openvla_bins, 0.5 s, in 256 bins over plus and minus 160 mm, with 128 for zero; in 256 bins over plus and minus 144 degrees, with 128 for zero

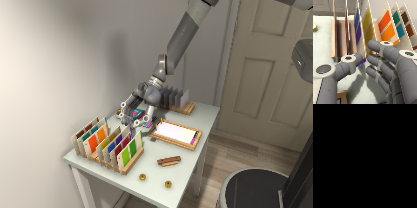R -101 75 819, -52 85 -6, -79 -45 41, 8, tips 0 -16 175, 30 13 178, 0 15 179, -30 14 178. Base. Camera 599, -1 -85 -53

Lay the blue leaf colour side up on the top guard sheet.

131 132 128 128 128 128 13 128 128 128 128 128 128 128 128 128 128 128 128 128 128 128
